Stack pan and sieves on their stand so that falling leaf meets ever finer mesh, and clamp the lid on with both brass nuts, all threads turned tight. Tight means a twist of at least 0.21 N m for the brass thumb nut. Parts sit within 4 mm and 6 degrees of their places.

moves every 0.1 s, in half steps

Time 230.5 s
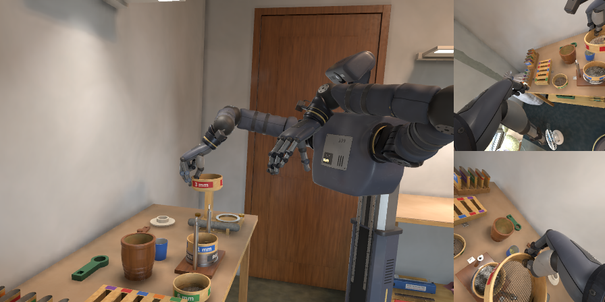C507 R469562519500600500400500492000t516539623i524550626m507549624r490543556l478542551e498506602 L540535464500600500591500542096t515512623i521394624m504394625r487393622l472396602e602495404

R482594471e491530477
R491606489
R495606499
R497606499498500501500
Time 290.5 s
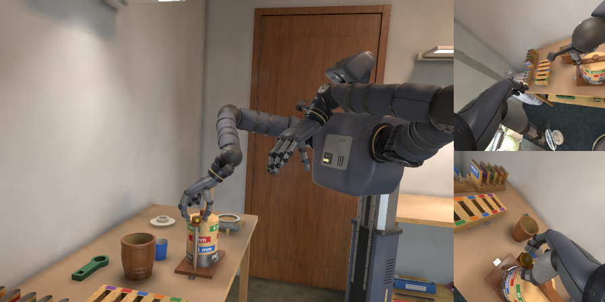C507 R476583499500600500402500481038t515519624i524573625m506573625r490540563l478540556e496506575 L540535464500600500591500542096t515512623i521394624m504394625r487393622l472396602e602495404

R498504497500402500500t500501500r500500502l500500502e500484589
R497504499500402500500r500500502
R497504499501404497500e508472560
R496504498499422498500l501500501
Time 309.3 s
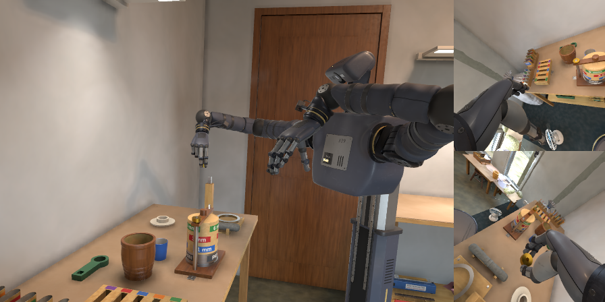C507 R475557591500600501498501400022t515526624i525562626m506563625r490542556l478542551e536519654 L540535464500600500591500542096t515512623i521394624m504394625r487393622l472396602e602495404

R516524395500514500500
R516522395498514501500
R514522396498514501500
R515522397499514498500e477500486
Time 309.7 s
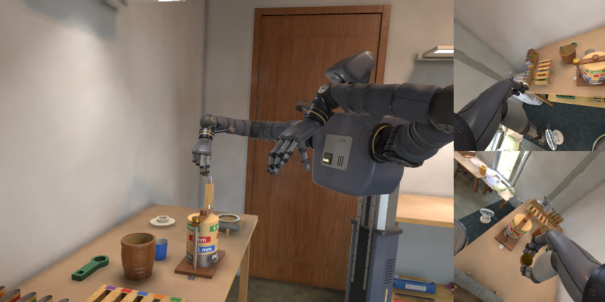C507 R479562568500600501487501401022t515526624i525562626m506563625r490542556l478542551e529521650 L540535464500600500591500542096t515512623i521394624m504394625r487393622l472396602e602495404

R515522397499514498500e472500480
R514522396498514501500e467502473
R514522396498514501500
R516528402500512500500
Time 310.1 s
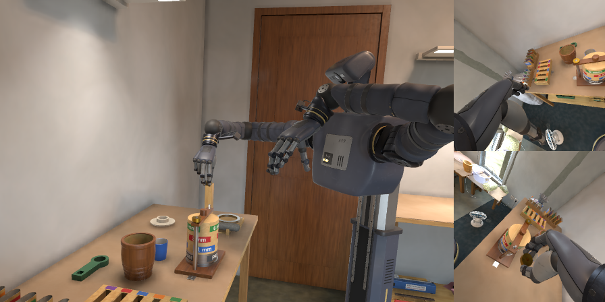C507 R483566545500600500477500403022t515526624i525562626m506563625r490542556l478542551e518523641 L540535464500600500591500542096t515512623i521394624m504394625r487393622l472396602e602495404

R513544413500510500500
R508552439498508501500
R502554473
R500540496500502500500
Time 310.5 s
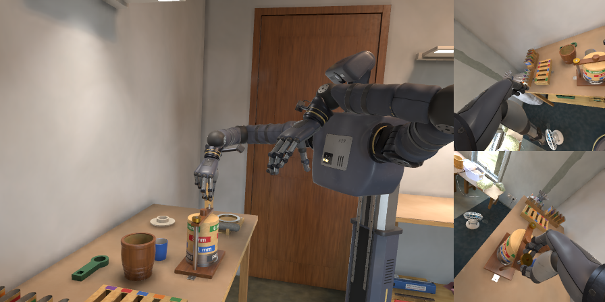C507 R485577534500600500473500404022t515526624i525562626m506563625r490542556l478542551e512528632 L540535464500600500591500542096t515512623i521394624m504394625r487393622l472396602e602495404

R497520502i498492497m500494498r500501500
hold
hold
hold
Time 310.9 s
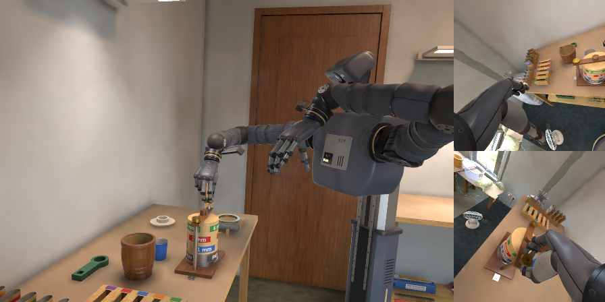C507 R485578535500600500472500404022t515525624i524562625m506563625r490543556l478542551e512528632 L540535464500600500591500542096t515512623i521394624m504394625r487393622l472396602e602495404

hold
hold
R496500498
R498500497
hold
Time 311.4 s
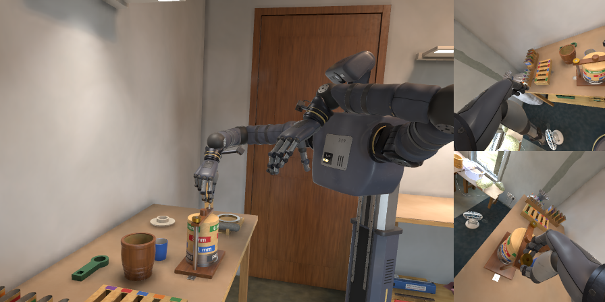C507 R485578534500600500472500404022t515525624i524562625m506563625r490543556l478542551e512528632 L540535464500600500591500542096t515512623i521394624m504394625r487393622l472396602e602495404

hold
hold
R497510499
R496518498
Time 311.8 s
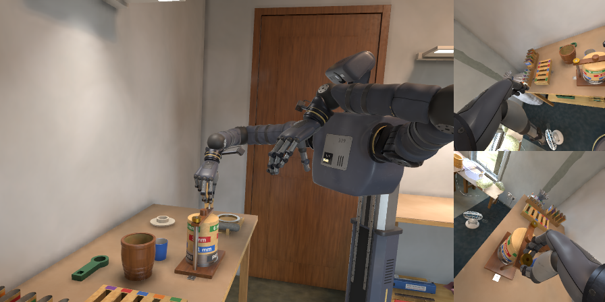C507 R485579534500600500472500404022t515525624i524562625m506563625r490543556l478542551e512529632 L540535464500600500591500542096t515512623i521394624m504394625r487393622l472396602e602495404

R496520498
R496516498
R497510499
hold
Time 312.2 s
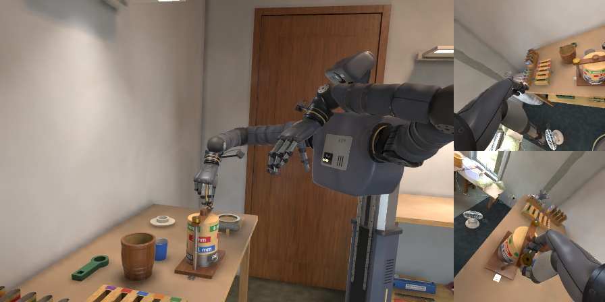C507 R485581534500600500472500404022t515525624i524562625m506563625r490543556l478542551e512530632 L540535464500600500591500542096t515512623i521394624m504394625r487393622l472396602e602495404

hold
hold
R496512500t503523493i498488496m500490496
R497518502500502500500t504532488i497483494m500486494
R498514501500510500500
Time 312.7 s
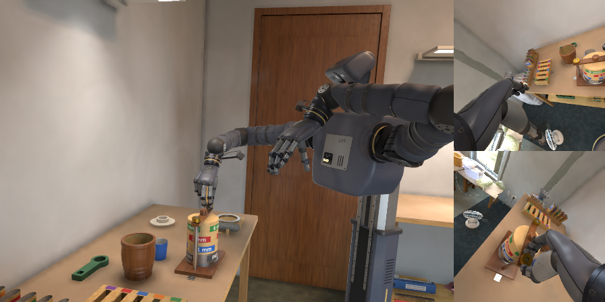C507 R485583534500600500472500404021t515527624i524563625m506563625r490543556l478542551e512530632 L540535464500600500591500542096t515512623i521394624m504394625r487393622l472396602e602495404

R497506502500524500500t504532488i497481493m499484493
R497506502500542500500
R497506502502558499500t504530488i496482493m499485493
R498506501502568499500t504528490i495483494m500486494e499500498
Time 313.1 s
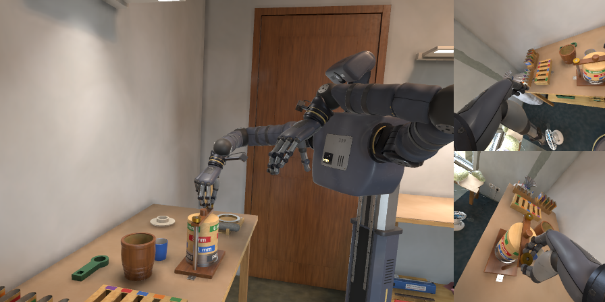C507 R485583535500600500445500416020t514528624i526562625m505563625r490543556l478542551e512531632 L540535464500600500591500542096t515512623i521394624m504394625r487393622l472396602e602495404

R497506499502574499500t504526491i496484494
R496506500500576500500t504525492m501487495
R498506501500576500500t504525492i497484494
R498506501502574499500t504524492m500488495
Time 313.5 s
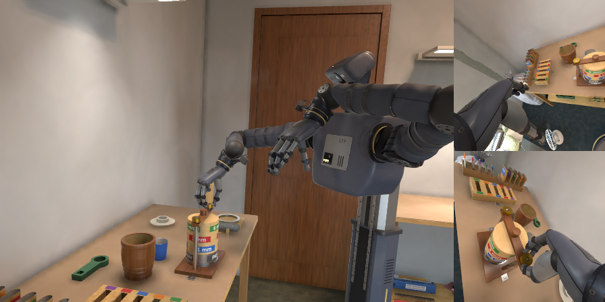C507 R485583535500600499409500459021t514527624i525562625m507563626r490543556l478542551e508534625 L540535464500600500591500542096t515512623i521394624m504394625r487393622l472396602e602495404

R497506499502574499500i496485495e473512444
R497506499502572499500t504523492m499488495
R499506498502564499500t504523493i497486495m500489496
R499506498502538499500
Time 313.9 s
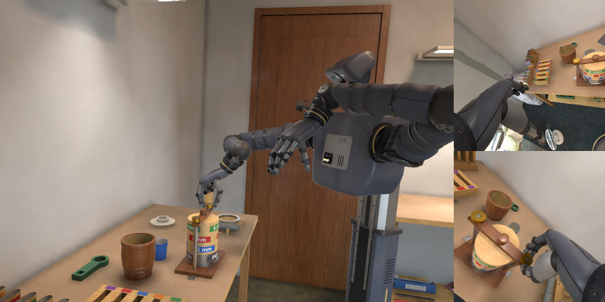C507 R485583535500600499401500511021t515527624i524563626m506563625r490543556l478542551e502538612 L540535464500600500591500542096t515512623i521394624m504394625r487393622l472396602e602494404

hold
hold
hold
R499504498502498499500t502512497i499492498m500494498
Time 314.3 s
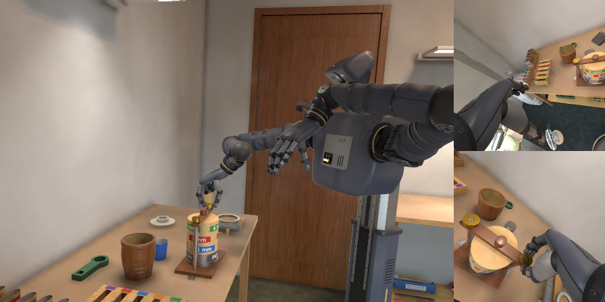C507 R484583535500600499401500516021t515526624i524563626m507563626r490543556l478542551e502539610 L540535464500600500591500542096t515512623i521394624m504394625r487393622l472396602e602495404

R499504498502492499500t499500500i500499500m500499500
R499504498500474500500t500499500i500501500m500501500
R499504498500452500500t500497500i499503500m500503500
R499506498499426498500t500497500i499504500m500504500
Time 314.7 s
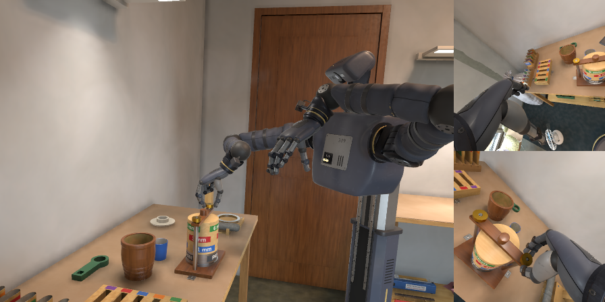C507 R484583535500600500400500502025t515524624i524564626m506564626r490543556l478542551e504537615 L540535464500600500591500542096t515512623i521394624m504394625r487393622l472396602e602495404

R499504498499404498500t500493499i500509499m500509499r500499502l500499501e541464592
R497502499500398500500t500496500i500509499m500509499r500497503l501498505
R497502499500400500500t500498500i500506499m500506499r500498506l500499503e536454567
R497502499499410498500i500501500r500499504l501498506e525444550
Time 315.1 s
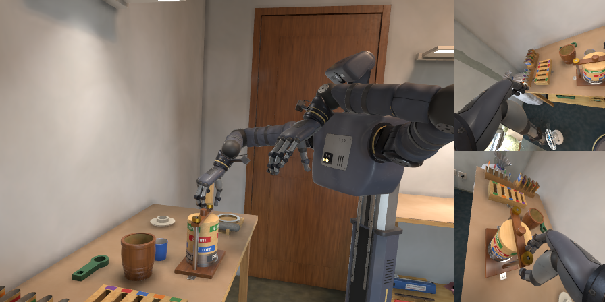C507 R485583535500600501429501430040t515519624i524574625m507574625r490540559l478540554e510530630 L540535465500600500591500542096t515512623i521394624m504394625r487393622l472396602e603495404

R495500499497422499500t500501500m500499500r500500503e517450532
R495500499497426499500r500500502
R495500499499428498500r500500502l500500502
R495502499500428500500r500500502
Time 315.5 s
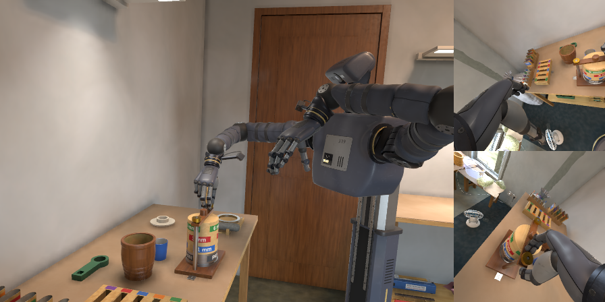C507 R485583535500600501479501402038t515520624i524573625m507573625r490540563l479539558e510524631 L540535464500600500591500542096t515512623i521394624m504394625r487393622l472396602e603495404

R496502498498424501500r500500502e492500486
R496502498499416498500r500500502
R496504498500406500500
R496504498500398500500e472504449
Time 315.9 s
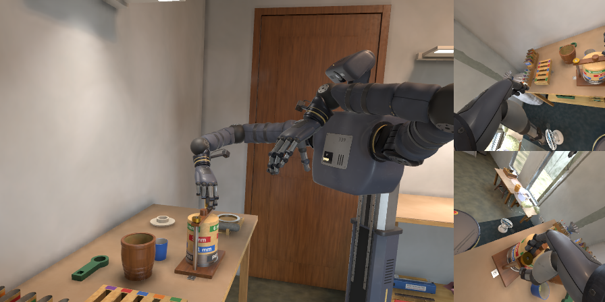C507 R485583535500600500542500409038t515520624i524573625m507573625r490540565l478539559e505527623 L540535465500600500591500542096t515512623i521394624m504394625r487393622l472396602e602494404

R496502498500394500500
R496502498500394500500
R496502498500394500500e475496424
R497504499500406500500
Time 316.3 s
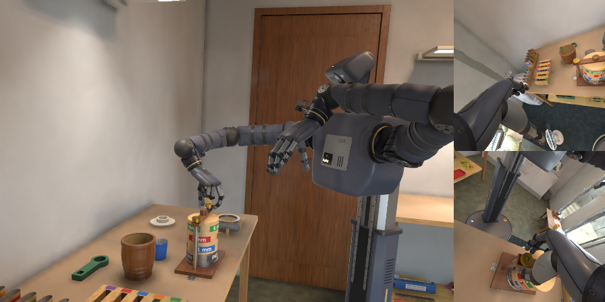C507 R485583535500600499594499467038t515520624i524573625m507573625r490540566l478539559e498528604 L540535464500600500591500542096t515512623i521394624m504394625r487393622l472396602e602494404

R496504500501426502500
R495506499503456501500e496490481
R495504499503484501500
hold
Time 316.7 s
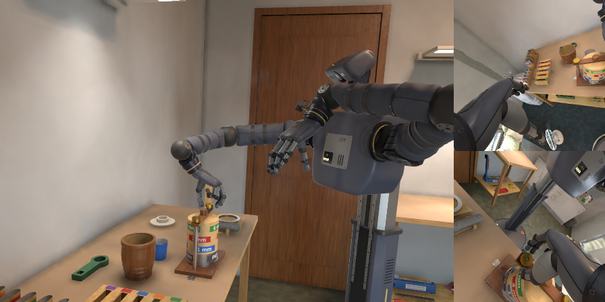C507 R485583535501600500600499503038t515520624i524573625m507573625r490540566l478539559e496527595 L540535464500600500591500542096t515512623i521394624m504394625r487393622l472396602e602494404

hold
R496502498500500500500
hold
Rt500506500i500494500m500494500
R496504498500502500500t500511500i500489500m500489500
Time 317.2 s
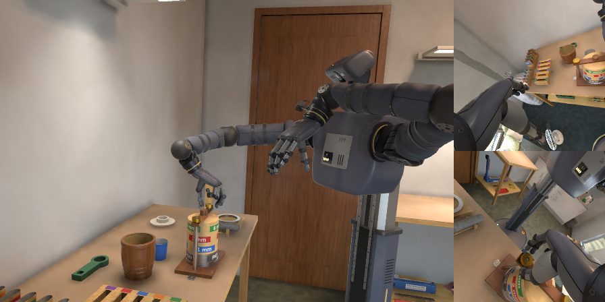C507 R485583535500600500600500503038t515520624i524573625m507573625r490540566l478539559e496527595 L540535464500600500591500542096t515512623i521394624m504394625r487393622l472396602e602494404

R495504499500506500500t500511500i500489500m500489500
R495504499500516500500t500501500i500499500m500499500
R496504498500536500500t501511497i499498499m499497498r500500499l501500499
R495504499500568500500t503523492i498492497m499491495r500500497l501500497e516494577
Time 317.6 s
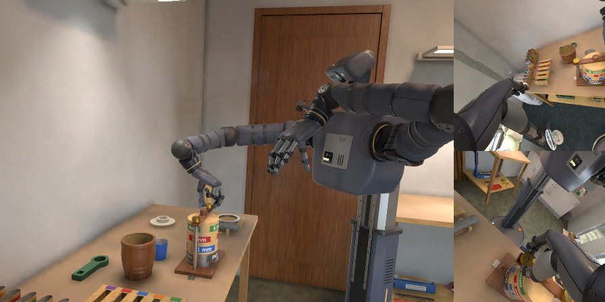C507 R485583535500600500599500488025t515526624i524566625m506566625r490540565l479539559e496528598 L540535464500600500591500542096t515512623i521394624m504394625r487393622l472396602e602494404

R496504500500592500500t504530488i498487495m499487494
R498502501500600500500i498486495r500500497
R497502499500602500500t504529489i498483495m500485495r500500497l501500498e540488605
R499502498500602500500m500485494l501501498
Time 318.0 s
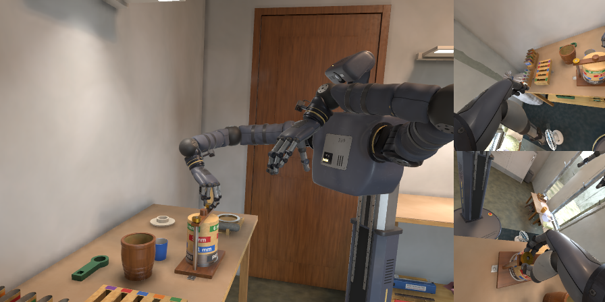C507 R484583535500600501566501425021t515530623i524566625m506565624r490540562l479539556e502527616 L540535465500600500591500542096t515512623i521394624m504394625r487393622l472396602e602494404

R499502498498600501500r500500497l500501498
R497502499498592501500r500501497l500500498e543476575
R497502499498584501500
R497502499500578500500r500501498l500501498
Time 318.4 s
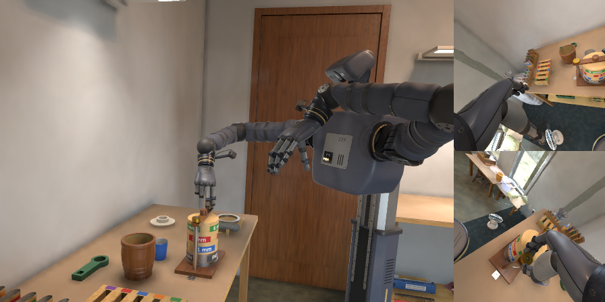C507 R485583535500600501501501400021t514529624i524565625m506564625r490540559l479540553e509524629 L540535464500600500591500542096t515512623i521394624m504394625r487393622l472396602e602494404

R497502499500574500500
R497504499500572500500
R497504499500572500500t505530488r500501499l500501499
R497502499500574500500
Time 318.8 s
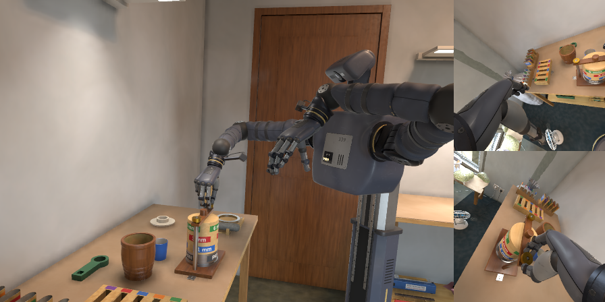C507 R485583535500600500448500414020t514529624i524565625m506565625r490541557l478541552e511523632 L540535464500600500591500542096t515512623i521394624m504394625r487393622l472396602e602494404

R496502498500580500500
R496504498502590499500i497484494r499501499l500500499
R496504498502596499500e467510445
R496502498503600501500
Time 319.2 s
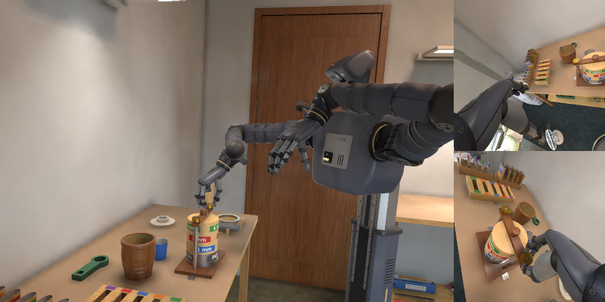C507 R485583535501600499407500464020t514529624i524564625m506564625r490542556l478542551e506527623 L540535465500600500591500542096t515512623i521394624m504394625r487393622l472396602e602494404

R496502498503596501500
R495502499502582499500
R496502500502558499500e483504452
R497502499503528501500
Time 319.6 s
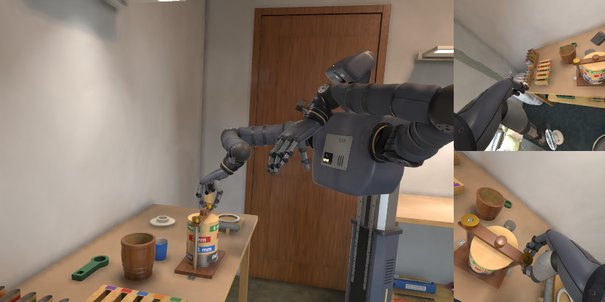C507 R485583535500600499403500523020t514528624i524564625m506564624r490542556l478542551e499530608 L540535464500600500591500542096t515512623i521394624m504394625r487393622l472396602e602494404

hold
hold
Rt505525492i498487496m500489496
R495502499500494500500t502510498i499495499m500496499
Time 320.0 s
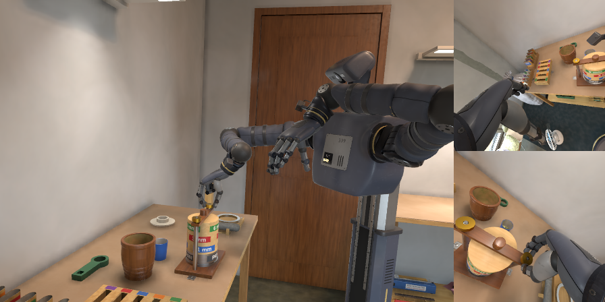C507 R485583535500600500403500526021t515528624i524564625m506564625r490542556l478542551e499530607 L540535464500600500591500542096t515512623i521394624m504394625r487393622l472396602e602495404

R495502499500474500500t500499500i500501500m500501500
R496504498500454500500t499499500i500502500m500502500
R497504499499430498500t499498500i500504500m500504500
R497504499501412497500t499497499i500504500m500504500e539478591
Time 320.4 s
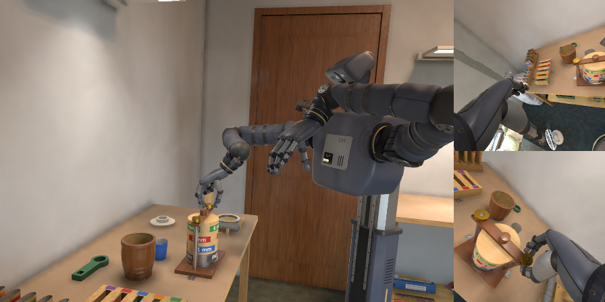C507 R485583535500600500400500501025t515525624i524566625m506566625r490542556l478542551e502528616 L540535464500600500591500542096t515512623i521394624m504394625r487393622l472396602e602495404

R498504501500406500500t500494499i500506500m500507500r500498503l500499501
R499504498499406498500t500495500i500505500r500498506l501498505
R499504498499412498500t501497500r500498506l501499504e538476563
R497504499497418499500r500500503l501499503
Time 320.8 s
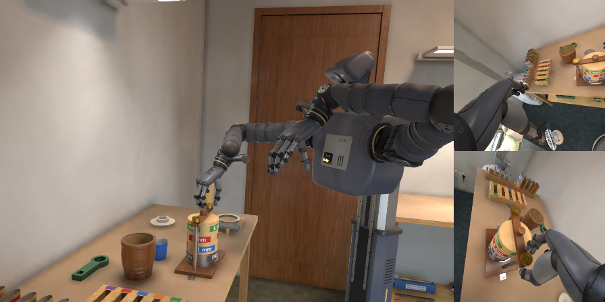C507 R485583535500600501429501430038t515519624i524572625m506573625r490540561l478540555e509524630 L540535465500600500591500542096t515512623i521394624m504394625r487393622l472396602e602495404

R497504499499422498500t500501500r500500502l501498503e519476528
R497504499499426498500r500500502l501498503
R496502498497428499500
R496502498498428501500i499500500r500500502
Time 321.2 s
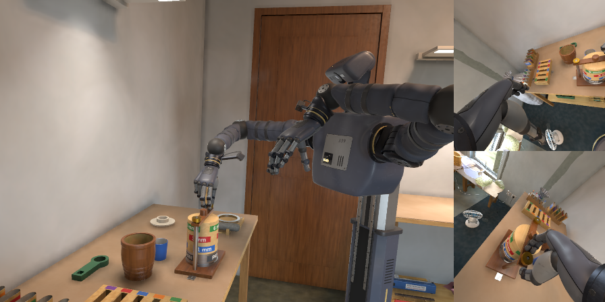C507 R485583535500600500478500402038t515520624i524573625m506573625r490540564l479538558e510522631 L540535464500600500591500542096t515512623i521394624m504394625r487393622l472396602e602495404

R496502498500428500500r500500502l500501501e493498492
R497504499500422500500
R496502498500412500500l500501501
R496502498500406500500r500500501e475504454
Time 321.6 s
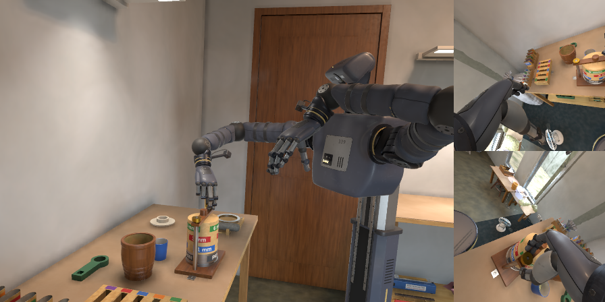C507 R485583535500600500537500407038t515520624i523573625m506573625r490540566l479539559e505524623 L540535464500600500591500542096t515512623i521394624m504394625r487393622l472396602e603495404

R496504498500404500500l500500501
R496504498500404500500
R497506499502406499500
R496502498500414500500e481494441
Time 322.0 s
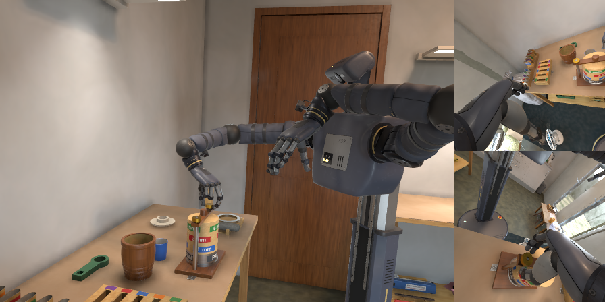C507 R485583535500600499585500448038t515520624i523573625m506573625r490540566l478539560e498526607 L540535464500600500591500542096t515512623i521394624m504394625r487393622l472396602e602495404

R496504498501426502500
R497504499501450502500
R496504500502478499500
hold
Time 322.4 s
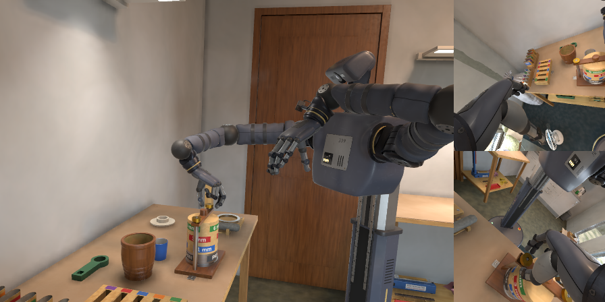C507 R485583535501600500600499493038t515520624i523573625m506573625r490540566l478539560e496526597 L540535464500600500591500542096t515512623i521394624m504394625r487393622l472396602e602495404

hold
hold
hold
hold
R495504496
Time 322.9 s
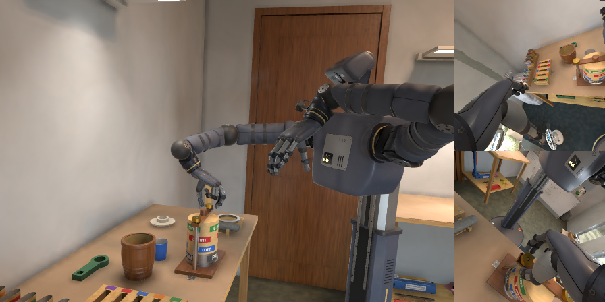C507 R485583535501600500600499493038t515520624i523573625m506573625r490540566l478539560e496526597 L540535464500600500591500542096t515512623i521394624m504394625r487393622l472396602e602495404

hold
R496504498
hold
hold
R496504498500502500500t500504500i500495500m500496500
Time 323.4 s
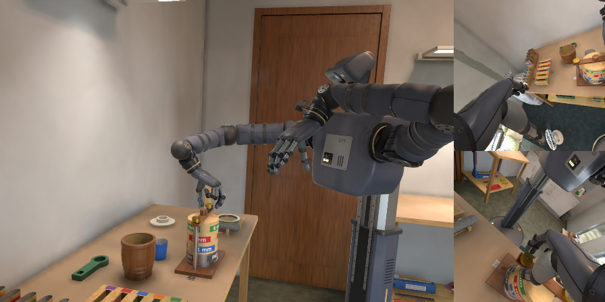C507 R485583535501600500600499492038t515520624i523573625m506573625r490540566l478539560e496526597 L540535464500600500591500542096t515512623i521394624m504394625r487393622l472396602e602495404

R496504498500504500500t500511500i500488500m500489500
R496502498500512500500t500511500m500489500
R495502499500526500500t500502500i500499500m500499500e508488540
R495504499500558500500t501511497i499496498m500498498r500500498l501501499
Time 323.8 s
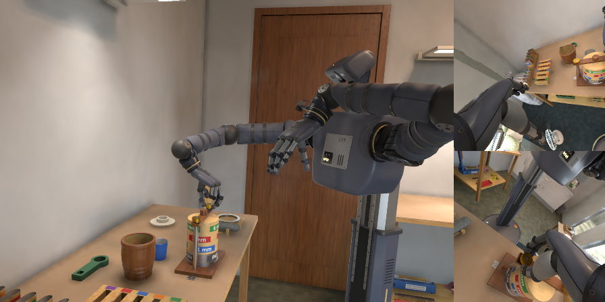C507 R485583534500600500597500476025t514526625i524566626m506566625r490540566l478539560e496526599 L540535464500600500591500542096t515512623i521394624m504394625r487393622l472396602e602494404

R496504498500586500500t503523492i498490496m499492496r500500497l501500497
R497504499500598500500t504529488i498484494m499487494e534490608
R498502501500602500500t505528489m499489495r500500497l501500497
R500502500500602500500t506529489i498482494m500487495r500500497l501500497
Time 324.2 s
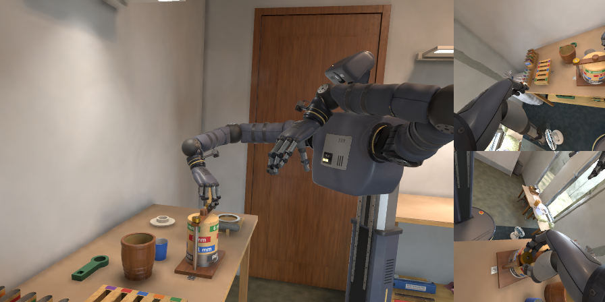C507 R484583535500600501555501416020t512530623i524566625m505564624r490540563l479539556e502525617 L540535464500600500591500542096t515512623i521394624m504394625r487393622l472396602e602495404

R499502498500598500500e544478585
R499502498498588501500t508529489r500500497l500500498
R499502498498580501500l500500498
R499502498500574500500
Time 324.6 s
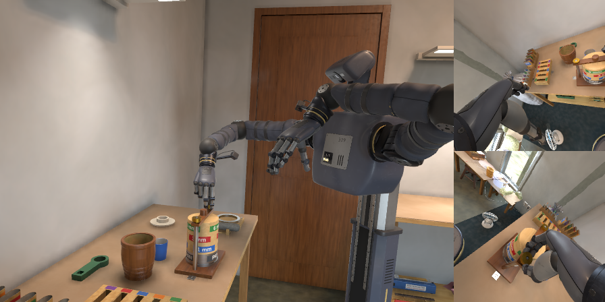C507 R484583535500600501492501400020t512529624i525565625m506563624r490540559l479539553e509522629 L540535465500600500591500542096t515512623i521394624m504394625r487393622l472396602e602494404

R499502498500570500500t509530488i496483494r500501497l500501498
R501502497500570500500
R501502497500572500500
R500502496500574500500
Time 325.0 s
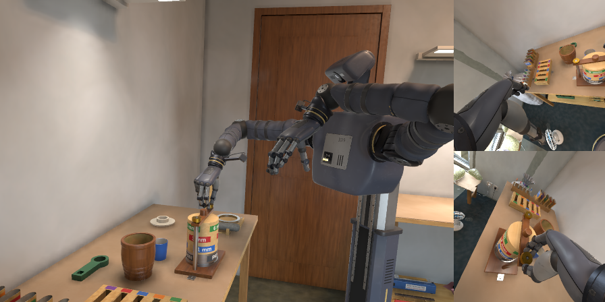C507 R484583535501600500442501419020t513529624i525565625m506563624r490541557l479540552e510521631 L540535465500600500591500542096t515512623i521394624m504394625r487393622l472396602e602494404

R500502496501578502500t509530488r500502499l500501499
R500502496501588502500e479506468
R499502494501598502500
R499502494501602502500
